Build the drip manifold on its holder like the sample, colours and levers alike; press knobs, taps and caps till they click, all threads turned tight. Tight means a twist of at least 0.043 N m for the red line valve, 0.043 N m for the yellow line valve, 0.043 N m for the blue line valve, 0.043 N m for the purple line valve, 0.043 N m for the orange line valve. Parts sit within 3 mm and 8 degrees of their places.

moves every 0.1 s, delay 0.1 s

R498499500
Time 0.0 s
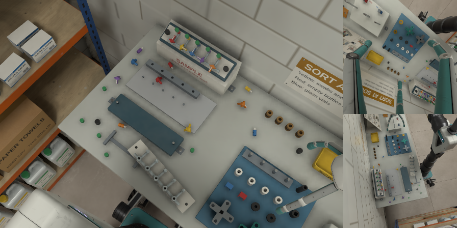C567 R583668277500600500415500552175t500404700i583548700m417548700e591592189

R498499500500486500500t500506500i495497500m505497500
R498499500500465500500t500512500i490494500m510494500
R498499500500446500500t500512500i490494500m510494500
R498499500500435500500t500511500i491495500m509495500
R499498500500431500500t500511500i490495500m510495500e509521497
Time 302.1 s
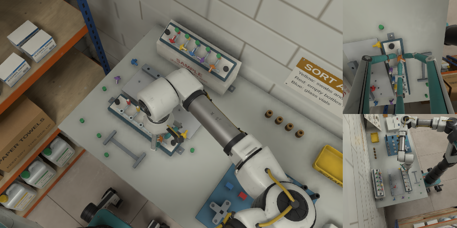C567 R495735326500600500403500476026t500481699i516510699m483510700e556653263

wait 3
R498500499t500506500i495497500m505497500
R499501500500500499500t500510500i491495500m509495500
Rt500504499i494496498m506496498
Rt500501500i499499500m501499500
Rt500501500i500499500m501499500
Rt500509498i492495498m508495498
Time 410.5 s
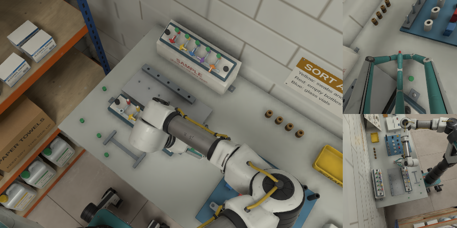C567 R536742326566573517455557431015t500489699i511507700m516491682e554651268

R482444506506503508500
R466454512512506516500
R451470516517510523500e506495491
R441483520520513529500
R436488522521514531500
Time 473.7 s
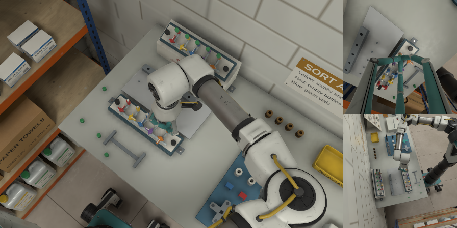C567 R501729334500600501448501414000t500499698i506505699m496505699e556638267

R499514498
R499503498t500509496i485490493m513490494
R497491500t500494500i499498498m499498499
R487482507499502499500t500485501i508504500m490504501
R474477517500504499500t500485501i510505501m489505501
R458483528500507499500t500490501e476491538
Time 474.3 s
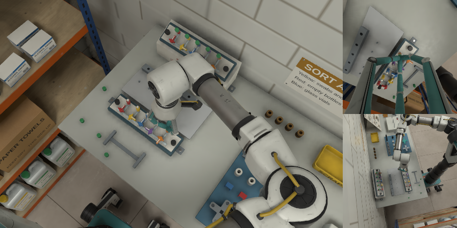C567 R499727335500600500447500415010t500488699i510505699m491505699e554636270

R447494538500508500500
R441502543500509500500
R439506545500510500500
R438507544500510500500
R438507544500510500500
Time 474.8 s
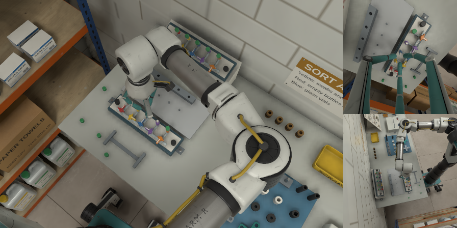C567 R478725351501600499437500422023t500482700i516509700m485509700e536638291

R438507544500510499500
R439507544500510499500
R440510543501510499500
R444515540501509500500
R455529532501507500500
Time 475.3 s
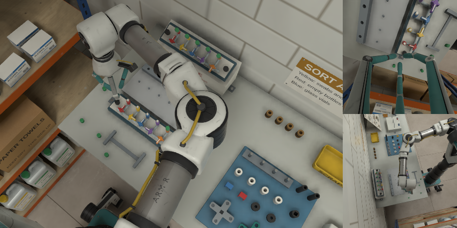C567 R451730371501600498426499433023t500482700i516509700m485509700e510642308

R469539521501505500500
R483533511
R493519504
hold
hold
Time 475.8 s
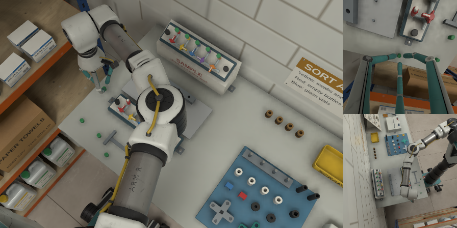C567 R443741376501600498423499436023t500482700i516509700m485509700e499649311

hold
hold
hold
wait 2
R499505500
R500512500501501500500
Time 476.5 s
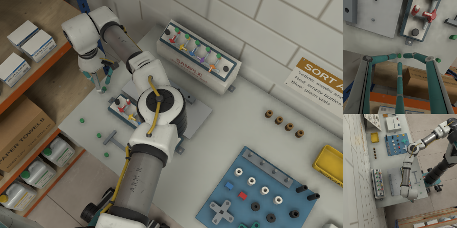C567 R443741376501600498423500436023t500482700i516509700m485509700e499649311

R500516499
R500516499
R499511499500500500500
hold
hold
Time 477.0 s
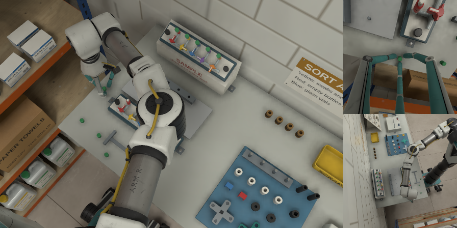C567 R443747376501600499423500436023t500482700i516509700m485509700e498653311

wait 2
Rt500505500i495497500m504497500
hold
Rt500505500i495497500m505497500
Rt500503499i496498498m504498499
Rt500507498i491495497m509495497
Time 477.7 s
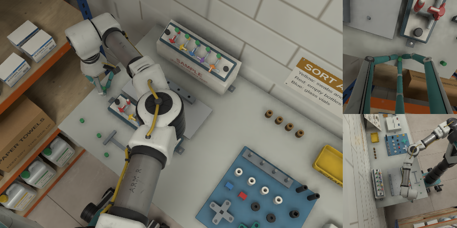C567 R443747376501600499423500436013t500487700i511506700m489506700e498653311

Rt500511496i486492494m513493494
Rm513493494
hold
Rm511492495
hold
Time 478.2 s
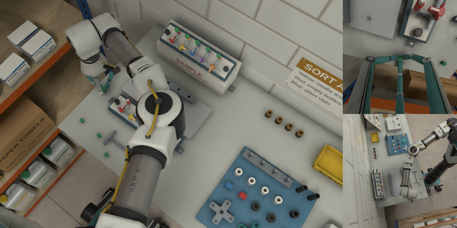C567 R443747376501600499423500436008t500489699i509505699m491506698e498653311

Ri488492495
hold
R500497499
R503485497499498500500
R510472493498494500500
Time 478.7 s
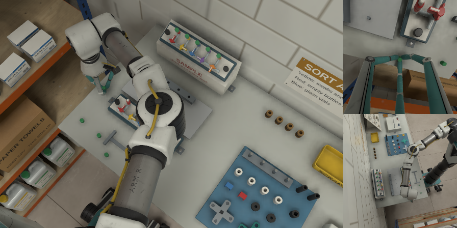C567 R443746376501600499423500436008t500489699i509505699m491505698e499652311

R523464484494486501500
R537463475491478502500
R546463470489473504500
R548466468488472505500
R543475471490475505500
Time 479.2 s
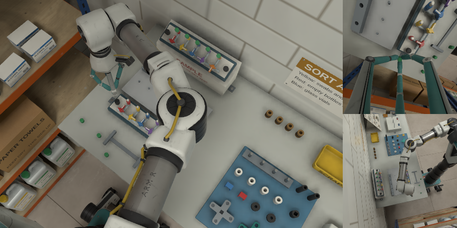C567 R458731367500599488445490417008t500489699i509505699m491505698e513644306

R534487476491479504500
R521495485
R509499493497493501500
hold
R499499499
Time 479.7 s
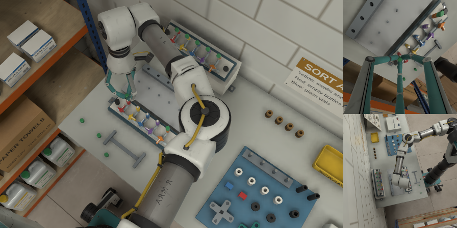C567 R467728360499598480462481409008t500489699i509505699m491505698e519644303

hold
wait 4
R499504499500500501500
R499508498501500502500t500510497i489491495m510491496
R500509498
R499506499
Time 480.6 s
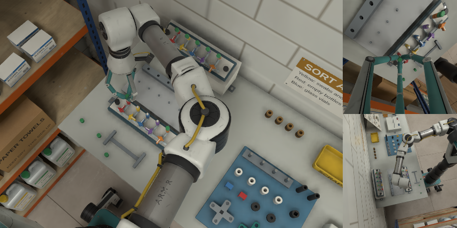C567 R467730360498598480462481409008t500489699i509505699m490505699e521645302

R499503498
R498501498
R498501497t500510497i490493496m511493496
R498501497501500500500
R499501496506500499500
